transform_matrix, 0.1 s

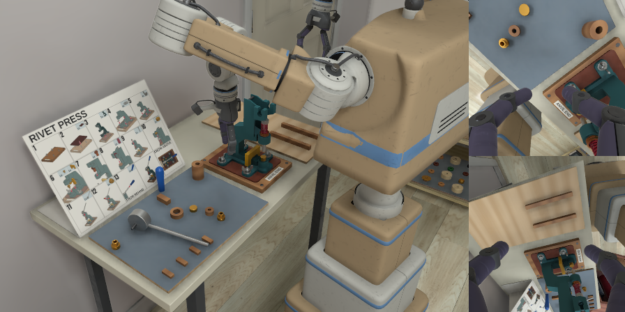R 421 -204 286, 3 17 -98, -99 17 0, 89, tips 0 -53 146, 0 53 146. L 340 229 184, 3 -6 -100, 88 -46 5, 35, tips 0 26 146, 0 -25 146. Base. Camera -429 935 853, 60 -57 -56, -69 -72 0
right matrix: -0.165 -0.986 0.031 0.421 -0.970 0.168 0.174 -0.204 -0.177 -0.001 -0.984 0.286; gripper: 0.089; thumb: 0.000 -0.053 0.146; index: 0.000 0.053 0.146
left matrix: 0.466 0.884 0.025 0.340 0.884 -0.464 -0.057 0.229 -0.038 0.049 -0.998 0.184; gripper: 0.035; thumb: 0.000 0.026 0.146; index: 0.000 -0.025 0.146
base: 0.000 0.000 0.000

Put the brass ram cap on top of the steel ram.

right matrix: -0.165 -0.986 0.030 0.421 -0.970 0.167 0.175 -0.204 -0.178 -0.001 -0.984 0.286; gripper: 0.090
left matrix: 0.570 0.822 -0.012 0.349 0.821 -0.570 -0.027 0.273 -0.030 0.005 -1.000 0.143; index: 0.000 -0.026 0.147
